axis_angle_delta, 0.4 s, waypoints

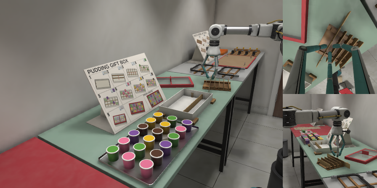R 474 -474 64, 1 0 -100, -98 -20 -1, 23, tips 0 -18 199, 15 9 199, -16 9 199. Base. Camera 157 882 482, 50 -78 -37, -85 -52 -4

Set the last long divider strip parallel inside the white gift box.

position: 0.0 0.0 -0.8; rotation: -0.68 0.55 -0.49 0.5; gripper: 1.9; thumb: 0.0 0.3 0.0; index: -0.3 -0.2 0.0; middle: 0.2 -0.2 0.0
